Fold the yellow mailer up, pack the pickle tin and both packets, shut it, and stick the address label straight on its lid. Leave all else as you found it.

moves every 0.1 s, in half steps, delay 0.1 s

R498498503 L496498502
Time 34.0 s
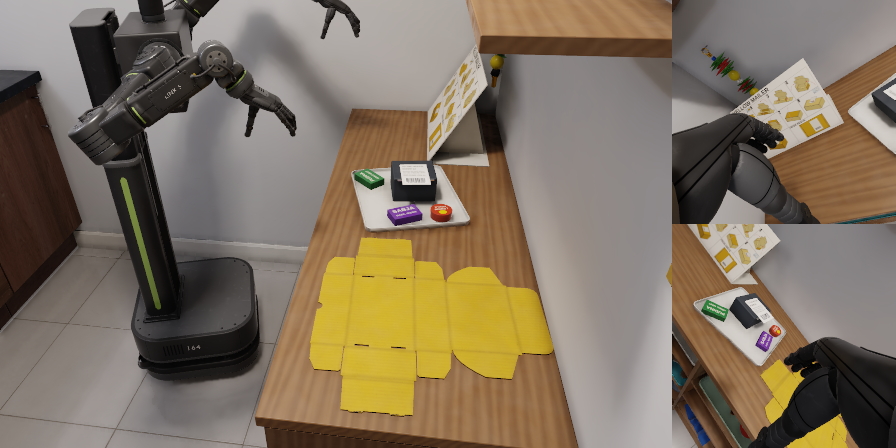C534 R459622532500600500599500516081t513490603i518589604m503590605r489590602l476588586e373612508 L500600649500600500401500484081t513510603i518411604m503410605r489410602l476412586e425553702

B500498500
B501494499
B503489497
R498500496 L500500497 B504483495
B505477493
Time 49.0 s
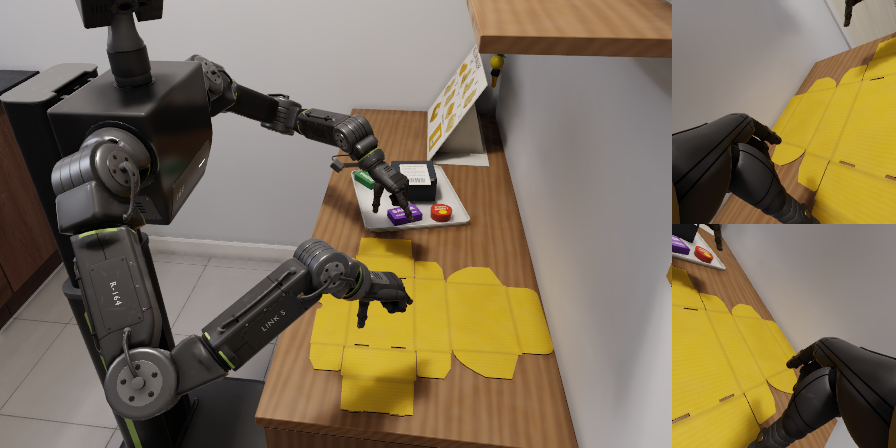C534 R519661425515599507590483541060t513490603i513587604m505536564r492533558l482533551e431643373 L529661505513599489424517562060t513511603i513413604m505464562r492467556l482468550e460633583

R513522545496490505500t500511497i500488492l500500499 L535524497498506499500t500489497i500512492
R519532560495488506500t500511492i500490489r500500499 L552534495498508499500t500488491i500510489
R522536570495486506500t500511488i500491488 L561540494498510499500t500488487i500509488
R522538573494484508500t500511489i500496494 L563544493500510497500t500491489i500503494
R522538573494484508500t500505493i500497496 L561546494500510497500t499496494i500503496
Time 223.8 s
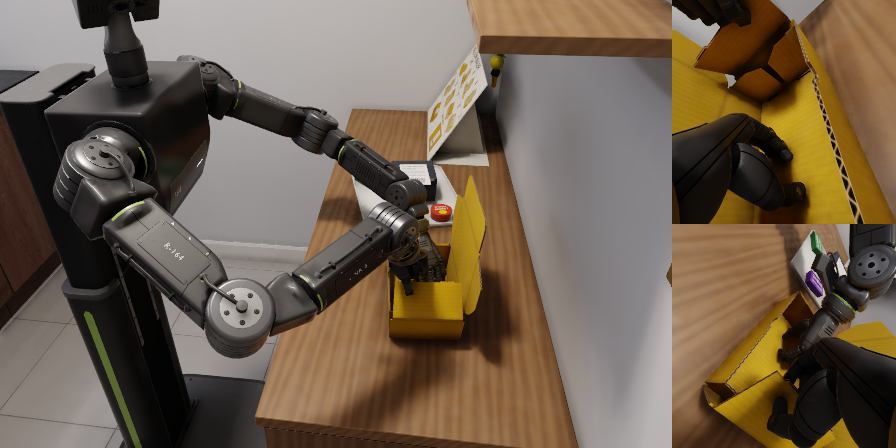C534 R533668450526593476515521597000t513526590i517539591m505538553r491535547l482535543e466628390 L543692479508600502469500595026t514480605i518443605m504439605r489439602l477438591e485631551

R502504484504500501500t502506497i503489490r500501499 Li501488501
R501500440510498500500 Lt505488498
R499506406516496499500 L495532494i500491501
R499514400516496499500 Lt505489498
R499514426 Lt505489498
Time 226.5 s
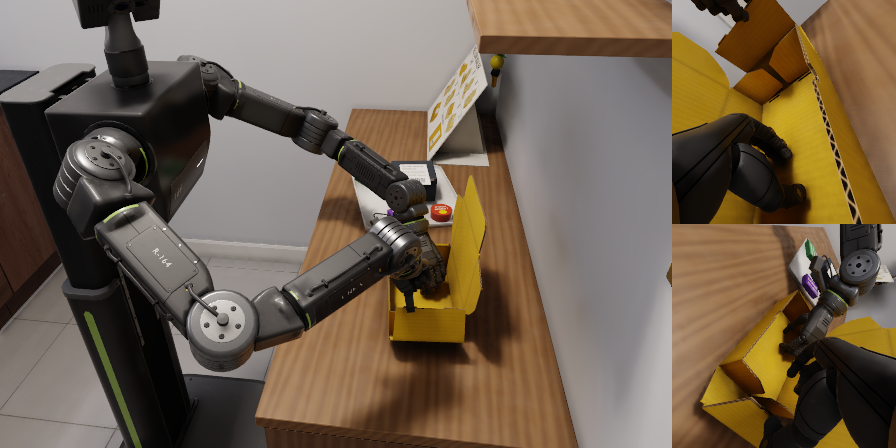C534 R532664437527595484515512598030t512509591i513566592m505537562r492534555l482534549e459626380 L543692479508600501469501595029t513482604i518440606m504439605r489439602l477438591e484631552

R513466457518530496500t501503500l500499501
R514482445524536496500t501504500 Li501492501
R517490439524538496500 Li500493501
R518494438525538494500 Li500494501
R517494439525538494500 Li500494501
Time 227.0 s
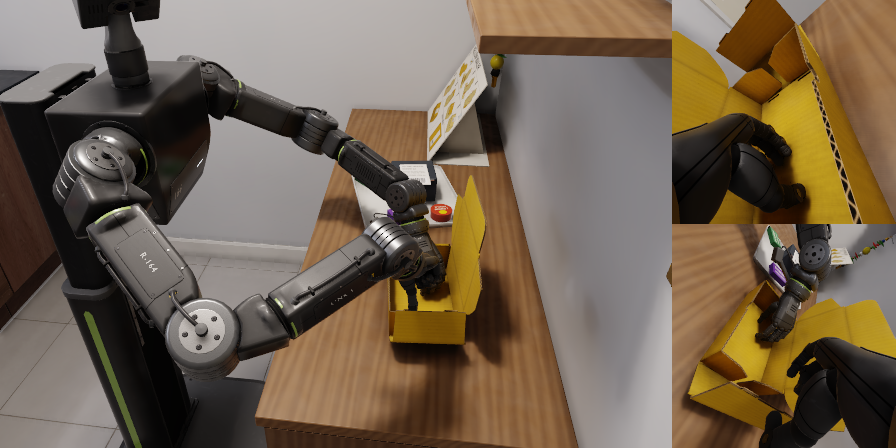C534 R535658428527596492537497593026t513513591i513566592m505537562r492534555l482533550e452626373 L543692479508600502469501595031t513481604i518437605m504439605r489439602l477438591e484631551

R517494439525538494500 Lt504492499
R517494439525540494500 Li500495501
R514496453518530496500
R508500473511518499500 Li500495501
Li500495501
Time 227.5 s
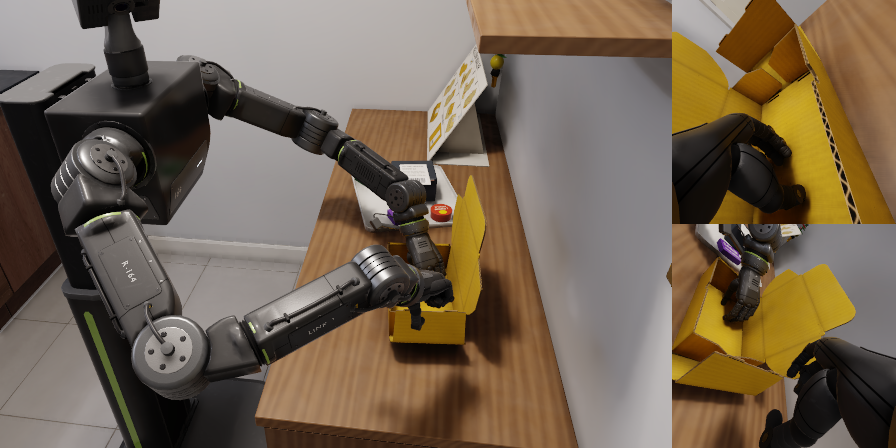C534 R537656417530595500559481578025t514513591i513566592m505537562r492534555l482533550e445628368 L543692479508600502469501595031t512482604i518438605m504439605r489439602l477438591e484631551

Li500496501
hold
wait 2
Rt500498504i500504506m500500506r500499502 Li501496501
Rt502491510i501512512m499505522r500497513l501498506 Lt505490499i501497501
Rt500483513i502519512m498526538r498513537l500503526
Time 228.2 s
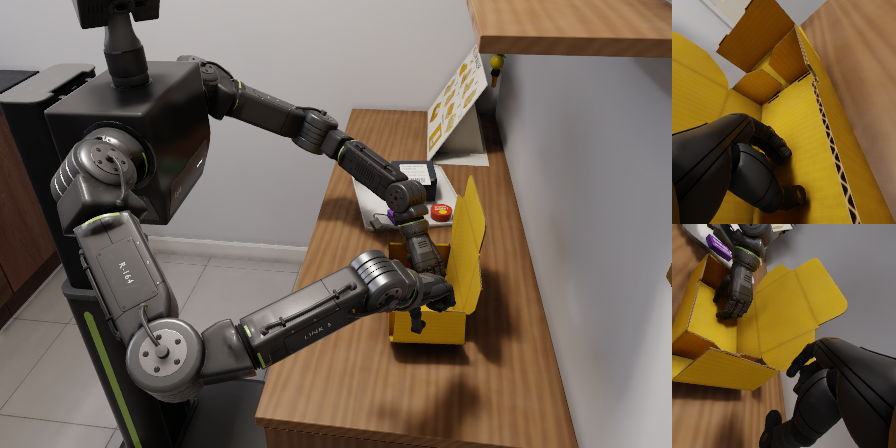C534 R537656416530595501561480577031t514511595i513571598m505536570r492532559l482532552e445628368 L543692479508600501469501595031t512483604i518438605m504439605r489439602l477438591e484631551

Rt500479508i504518506m499546535r498539545l497526539
Ri503507502m501543521r498552532l493551530
Rt499493499i502503499m499530505r500541511l492548511 Li500497501
Rt499498499i501501500m499514500l499530497
Rr500511498l501511495 Lt505489499
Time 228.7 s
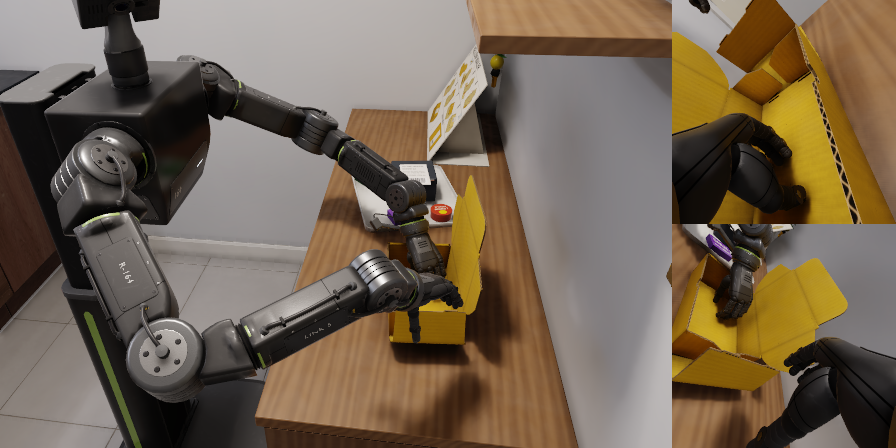C534 R537656416530595501561480577081t514490603i517588604m504587605r490583603l475581589e445628368 L543692479508600501469501595031t512483605i518439606m504439605r489439602l477438591e484631551

Rt499501500i500499500m499500500r500505499l501504498 Li500497501
R505516494501500498500t499510501i500490501m500492500r500496499l501492503
R505538486506500499500t500516501i500486501m500488500r500489500l500492504 Li500498501
R506558479507500501500t500515501i500486501m500488500r500489500l500492503
R506570479509500502500t500513500i500488500m500488500r500489500l500492502
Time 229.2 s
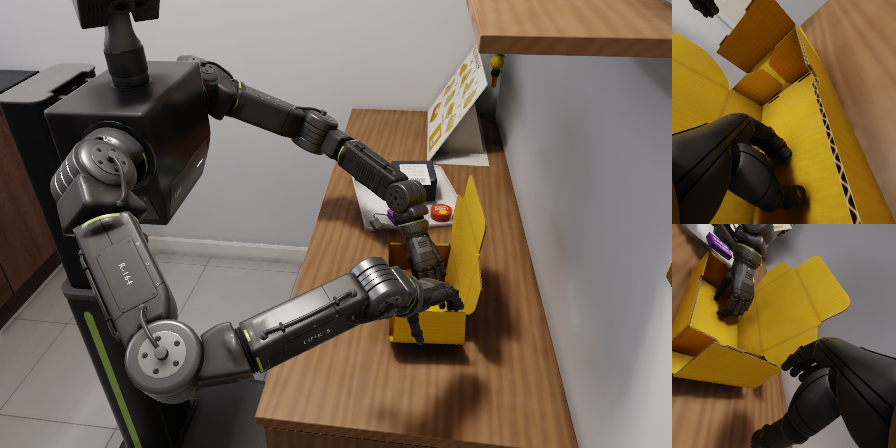C534 R538660414530595503560478577060t513504604i517576605m503578605r490578602l476577591e443629368 L543692479508600501469502595031t512483605i518439606m504439605r489439602l477438591e484631551

R506572482508500499500t500513500i500489500m500488500r500489500l500488501 Lt505488498
R507574488508500499500t500508500i500489500m500488500r500489500l500488500
R508572496508500499500i500495500m500493500r500490500l500496500 Lt506488498i501498500
R508570506508500499500t500503500i500495500m500495500r500495500l500497500
R509556525508500499500t500503500i500498500m500497500r500496500e504524521 Lt506488498
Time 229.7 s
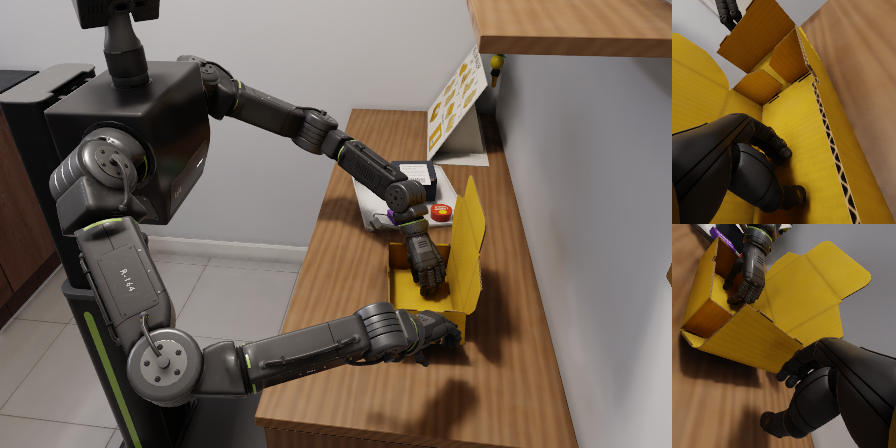C534 R539675413531595509560473575035t513515605i517563606m503563605r490563602l476565592e442636372 L543692479508600501469501595031t512483605i518438606m504439605r489439602l477438591e484631551

R511538539506496495500t500501500m500499500
R511514551505494491500t501510498i500494499m500496499 Li500499500
R510492559503492487500t500501500i500499500m500499500 Lt506488498
R511480564497490485500i500501500
R511476567492488484500 Lt506488498i500500501
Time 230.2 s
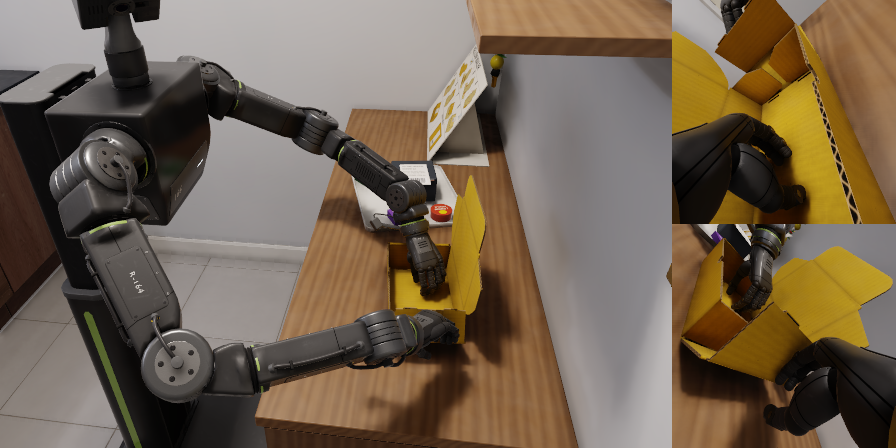C534 R541678423537592513555467577027t513520604i517558605m503560605r490561602l476563592e444639376 L543692479508600502469501595031t512482604i518438605m504439605r489439602l477438591e484631551

R512478570483488482500
R512482573476486482500i501504500 Lt506487498i500501501
R512488573469486481500i501505501
R510496569464486485500i501505501
R510504559460488489500i501505501
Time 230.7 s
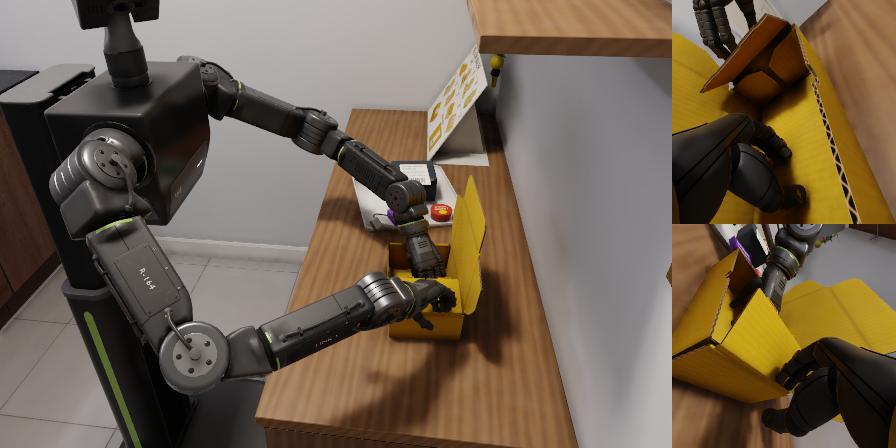C534 R543673437548588502543475587029t513518605i517559605m503560605r490561602l476563592e449639380 L543692479508600501469502595030t513482604i518439606m504439605r489439602l477438591e484631551

R505512552459488494500
R504516541462490496500
R504514528470492497500
R504510521476496499500 Li500501500
R504508518479498501500
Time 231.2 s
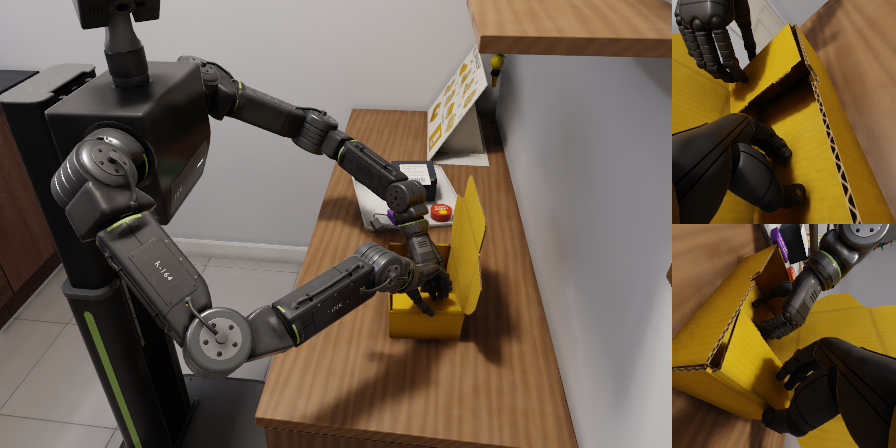C534 R543675445552584483536496593032t513517605i518563605m503560605r490561602l476563592e455639387 L543692479508600501469502595030t513481604i518439606m504439605r489439602l477438591e484631551

R502508517480498503500t500501500i500499500
R504508518480498503500
R503506515486498502500t501508499i499497500m500499500r500495500l500495500 Lt505489498i500501500
Rt503517497i499494499m500497499
Rt503526495i499491498m500495499
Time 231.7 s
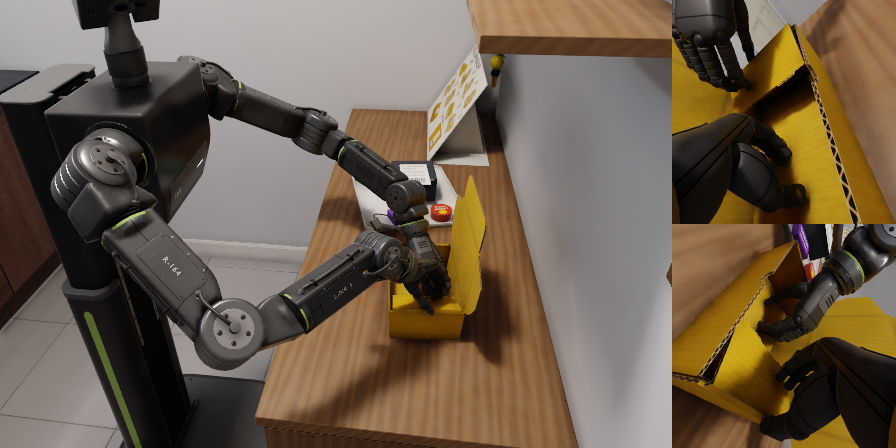C534 R544676447551582473535508593037t511511605i517561605m503559605r490558602l476559592e458639390 L543692479508600501469501595030t513482604i517439605m504439605r489439602l477438591e484631551

Rt504533491i500488497m500494498
Rt504530492i500492498
Rt504522495i500499500m500499500
Rt503515497i500504501m500503501
Rt503511498i500506501 Li501500500
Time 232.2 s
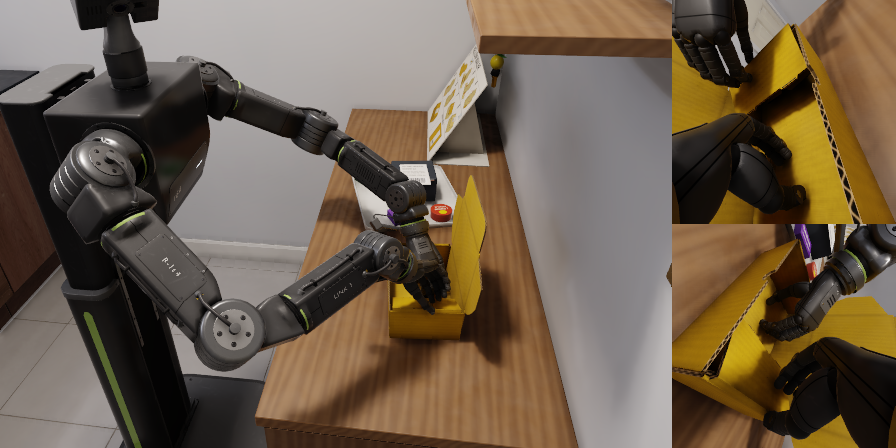C534 R543676447551582473535509593025t510516604i517552603m503555604r490556602l476558592e458639390 L543692478508600502469501595030t512483604i517440605m504439605r489439602l477438591e484631551

Rt503509499i500506502m500503501
Rt503508499i500505501m500503501
hold
Rt502509499i501503500
R502504504500500500500t502508499
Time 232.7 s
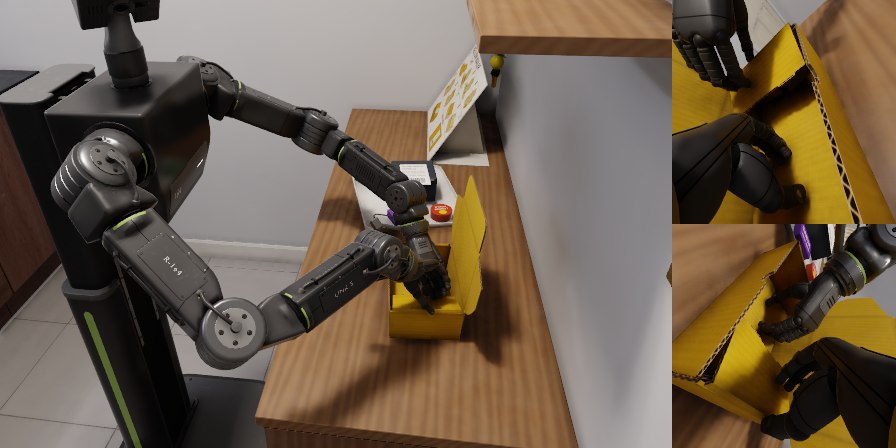C534 R544676448551582473535509593035t510512605i517559605m503559605r490556602l476558592e459639390 L543692479508600502469501595030t513482604i518439605m504439605r489439602l477438591e484631551

Rt502511499 Li501502501
R502504507496498502500t503515498i500498500m500499499 Lt505489499
R501506511492498501500t503520497i500496499m500498499
R503506515489498501500t503522496i500494499m500497499 Li500501501
R502506517487498500500
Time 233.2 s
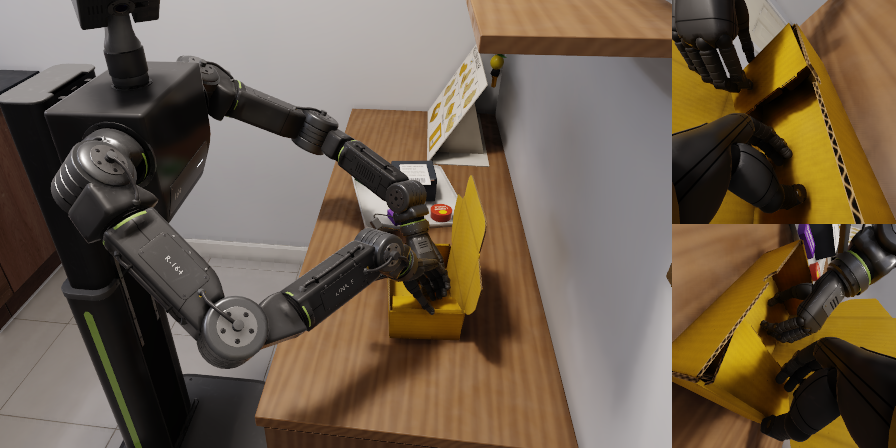C534 R544676448551581470535513593033t510512605i518557604m503557604r490556602l476558592e459638391 L543692478508600501469501595030t513482605i518440606m504439605r489439602l477438591e484631551

R503506520486498502500i500497500
R503506520488498503500t504520497i499500500 Lt504488498
R504506518t504517497i500502500m500501500
Rt505512499m500500501r500498500l501498500 Li501500500
R503506510500498500500t505511499i501503501m500501501 Lt504488499i501500500
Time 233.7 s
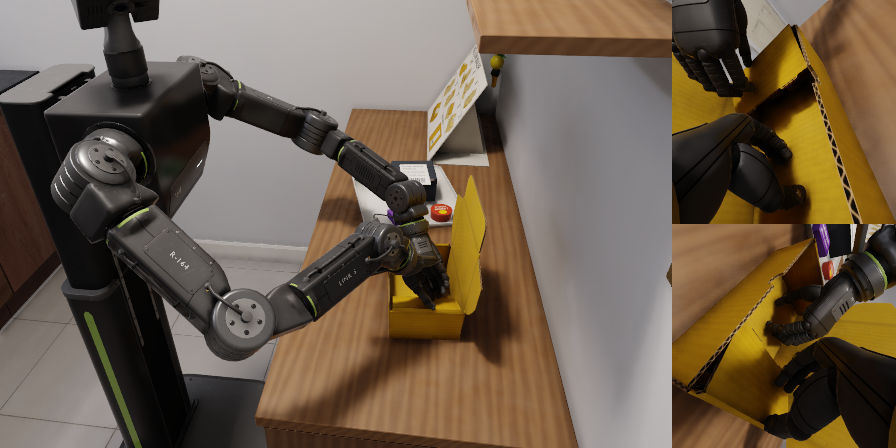C534 R544676450550578464534521592030t508513604i517556604m503557604r490556602l477558592e462638394 L543692478508600501469502595030t513482605i518440606m504439605r489439602l477438591e484631551

Rt505511499i500503501
Rt505510499
R502504504t505510499m500501500
Ri500502500
Rt505510500
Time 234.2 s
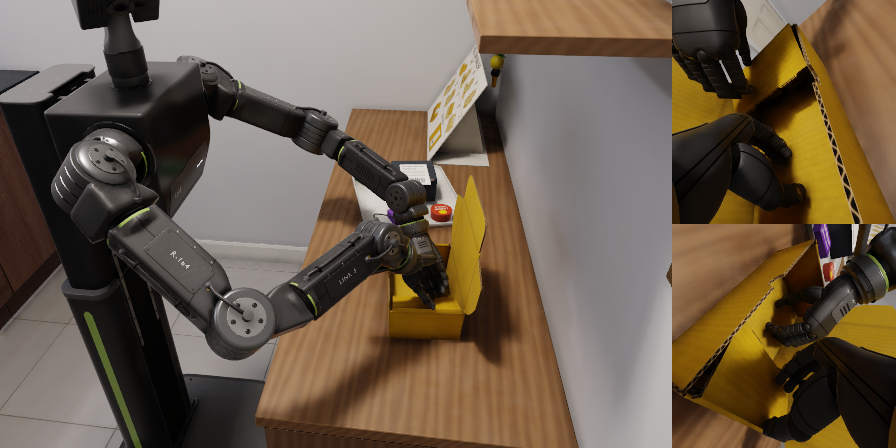C534 R544676450551578464533521592034t507511604i517558605m503558605r490554602l477556592e462638394 L543692479508600502469501595029t513481605i518439606m504439605r489439602l477438591e484631551

Lt504490498
R502504501508500503500 Li500501499
R502500497524498506500t505511499
R503496492537498508500t505510499
R503492490545496510500 Lt504491499
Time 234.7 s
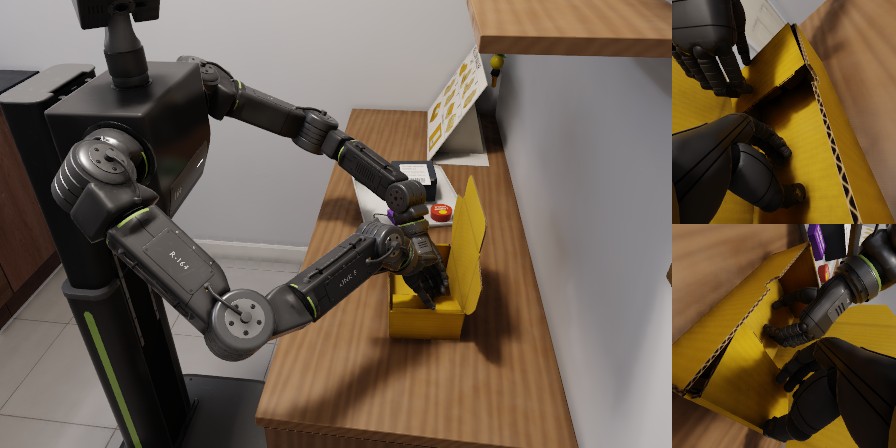C534 R544676450550582472532513594035t507511605i517560605m503558605r490554602l477556592e461638392 L543692479508600502469501595030t513481604i518438605m504439605r489439602l477438591e484631551

R504494488547496511500
R505494486550496511500t506512499i500498500m500499500 Lt504492499i500503500
R507496485550496511500t506513499
R507496485550496511500t506513499
R507498485550496511500t506511499 L497534500
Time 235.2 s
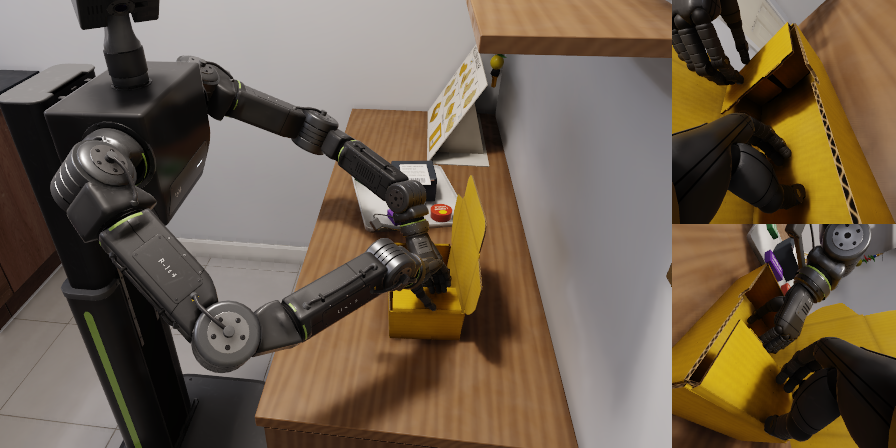C534 R543673448544590502529483594030t507515604i517558605m503557605r490554602l477556592e457638387 L543692478508600502469501595030t512482604i517439605m504439605r489439602l477438591e485631551

R505498486550496511500t505508499 Li501503501
R507498485550496511500t505506500i500501500m500501500
R505500486550496511500t505505500
R505500486551498509500t505504500
R507502488551498509500i500501500
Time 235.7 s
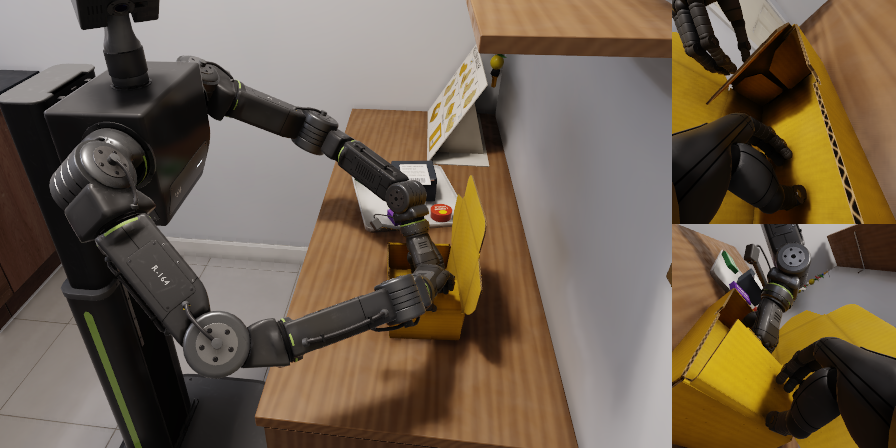C534 R543671446537587534529454584028t508518604i517559605m503558605r490554602l477556592e453642388 L543692478508600501469501595030t513483604i518440605m504439605r489439602l477438591e484631551

R505502486550498511500t505500500i500502500m500503500r500507500l500507500
R506504489550496511500t506500500 Lt503490499i500501500
R503504492537498508500t507500501i500501501
hold
Rt507501501
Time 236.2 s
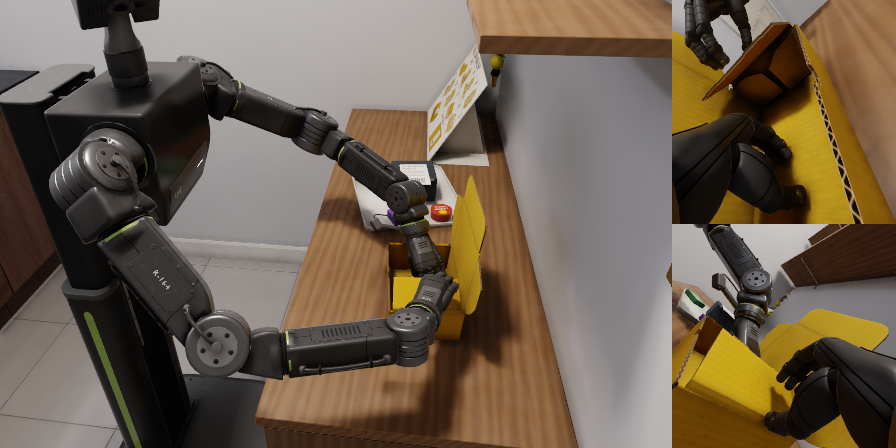C534 R544671444531575558531434569031t509517604i517561605m503561605r490561602l477563592e453646394 L543692478508600501469501595030t513483604i518440605m504439605r489439602l477438591e484631551

Rt508502500
R504502501500500500500
Rt509502500 Lt503489499i500500501
R503502502
Rt508503500
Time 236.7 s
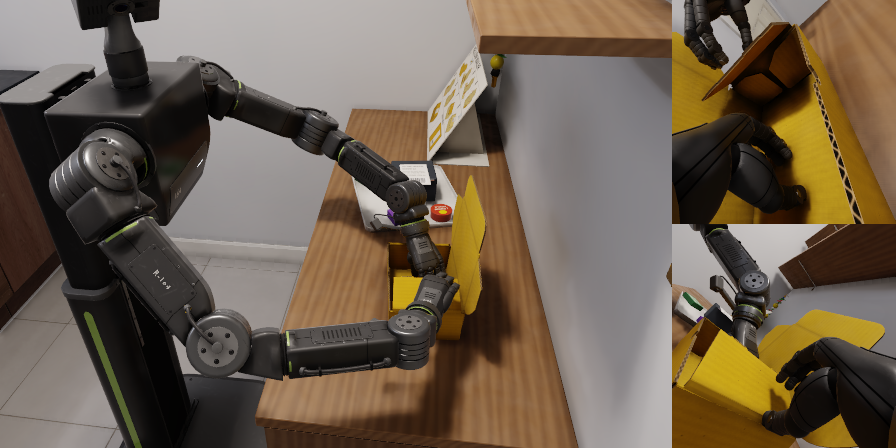C534 R544670444531575558530434569032t512516605i517561606m503561605r490561602l477563592e453646394 L543692478508600501469501595030t513483605i517440606m504439605r489439602l477438591e484631551

Rt507504500
Li501499500
R502504501508500503500
R503504500519500505500t507505499
R503506500528500506500 Lt503489499
R503506500532500507500t507506499
R502506501528500506500 Li500499500
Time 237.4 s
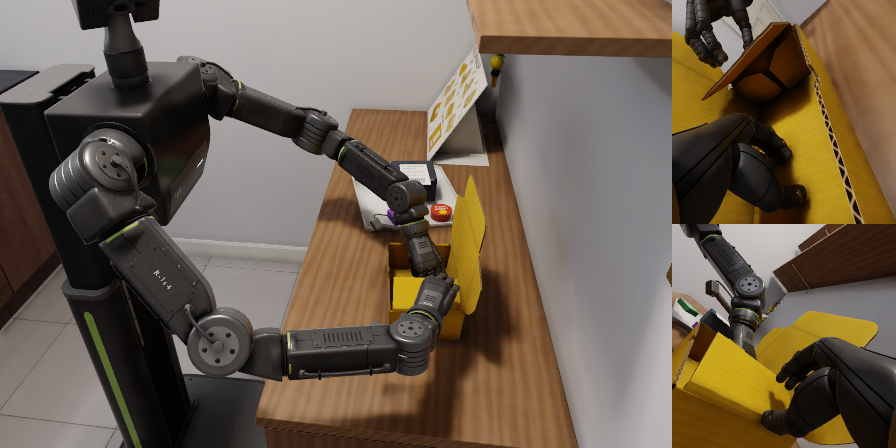C534 R544670443530570565532428562032t512516604i517561606m503561605r490561602l477563592e454647396 L543692478508600502469501595030t513482605i518440605m504439605r489439602l477438591e485631551

hold
hold
Rt509506499
Rt509507499
L496532502
Li501498501
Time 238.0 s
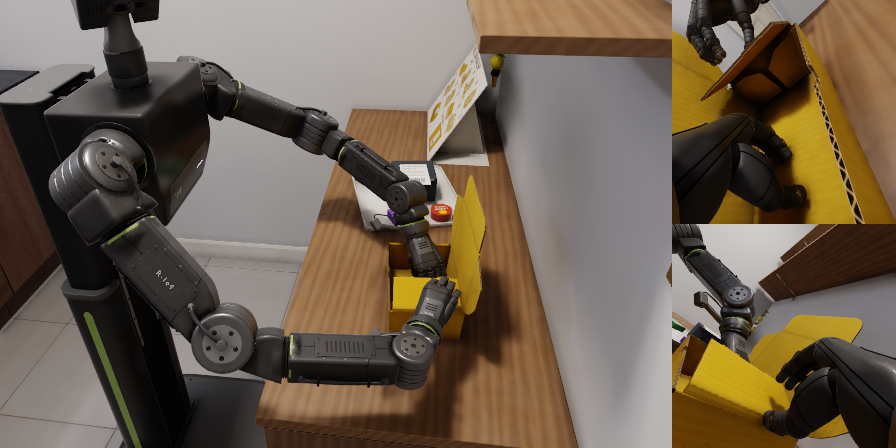C534 R544670442528564571533424556031t511517604i517561606m503561605r490561602l477563592e455647398 L543692478508600503469500595030t513483605i518440605m504439605r489439602l477438591e485631551

R502504507t510507500
R502504501
R501502498t510508499
R501500498t510507499 Lt502489499i500498501
R502496501 Li500498501
R502498507
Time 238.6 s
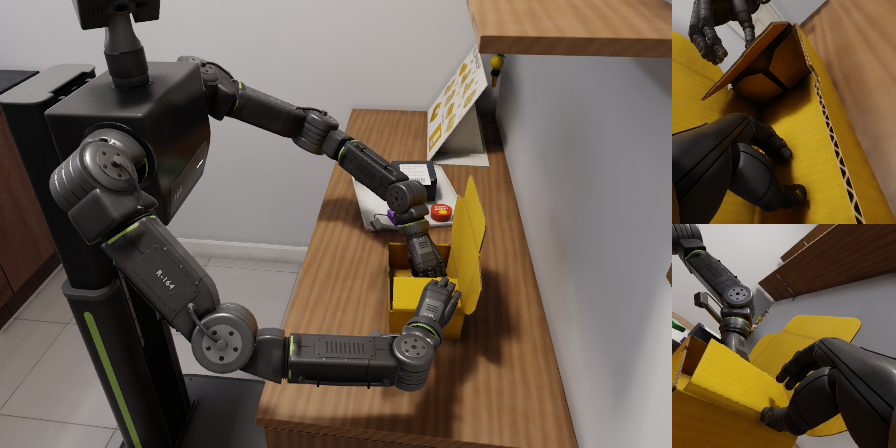C534 R543670442528564572533424556030t516518605i517561606m503561605r490561602l477563592e455647397 L543692478508600502469501595030t513482605i518440605m504439605r489439602l477438591e485631551

R506502512t506506499
R505506516t504506499
R505510519
R505514519t503507499 Lt502489498i501497500
R506516522t503507499
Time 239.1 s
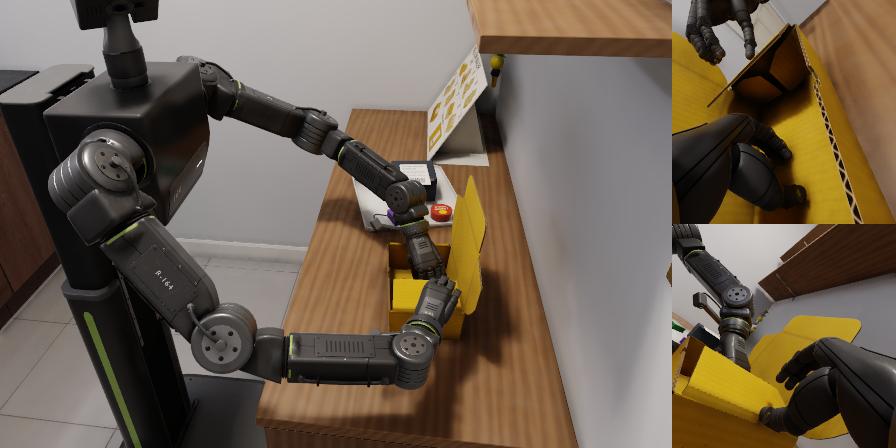C534 R543670442528564571533424556030t516518605i517561606m503561605r490561602l477563592e455647398 L543692478508600502469500595030t512483605i517441605m504439605r489439602l477438591e485631551

R507516523t502506499 Lt503489498
R509516525 Li501496501
R507516523t501505500 L498534503
R508516522
Lt504489498
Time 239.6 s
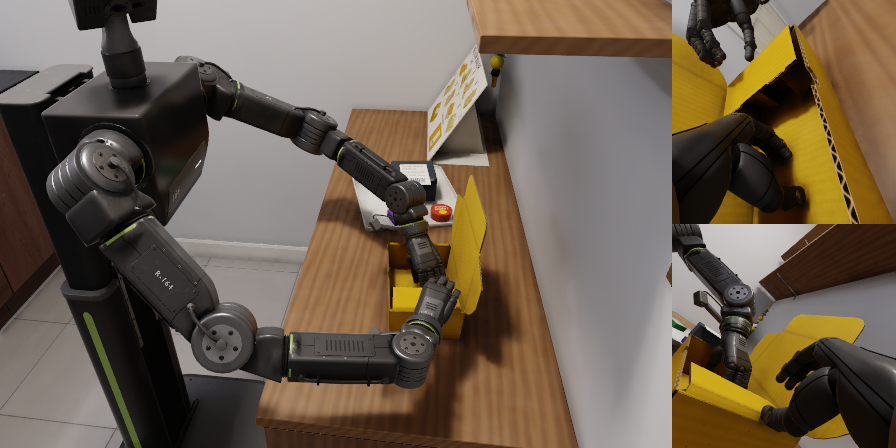C534 R543671443528565571533424556029t515519604i517561606m503561605r490561602l477563592e455647398 L543692478508600502469501595030t511483605i517440605m504439605r489439602l477438591e484631551

Rt500504500 Lt505489498
Rt499500501
Rt498494501
Rt497493501
Rt497492501 Lt504492499i500500501
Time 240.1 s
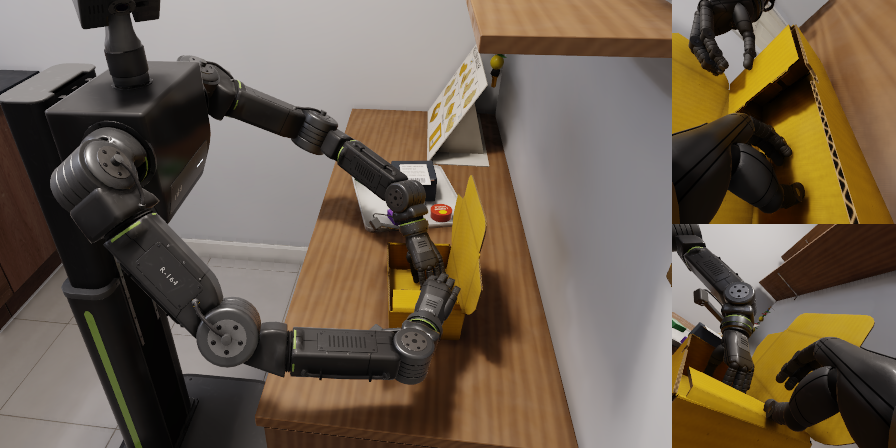C534 R544672446528564572533424555023t515525604i517561606m503561605r490561602l477563592e456647400 L543692479508600501469502595030t512480604i518437605m504439605r489439602l477438591e484631552

Rt497491501 Li500500501
Rt497490501 Lt504492500i500500501
Rt497489501
Rt497488501
Rt497488501
